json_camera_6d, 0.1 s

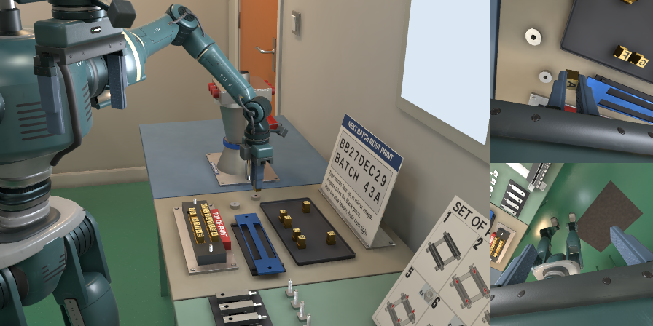R -203 -68 768, 0 93 38, -46 33 -82, 110. L 33 54 1613, 0 92 38, 38 35 -86, 15. Base. Camera 749, 0 -93 -38
{"right": {"position": [-0.203, -0.068, 0.768], "rotation": [0.888, 0.177, -0.424, -0.459, 0.334, -0.823], "gripper": 0.110}, "left": {"position": [0.033, 0.054, 1.613], "rotation": [0.926, -0.144, 0.350, 0.378, 0.353, -0.856], "gripper": 0.015}, "base": [0.000, 0.000, 0.000]}

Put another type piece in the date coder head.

{"right": {"position": [-0.203, -0.067, 0.768], "rotation": [0.888, 0.177, -0.424, -0.460, 0.334, -0.823], "gripper": 0.110}, "left": {"position": [-0.016, 0.062, 1.595], "rotation": [0.710, -0.261, 0.654, 0.704, 0.269, -0.657], "gripper": 0.000}, "base": [0.000, 0.000, 0.000]}
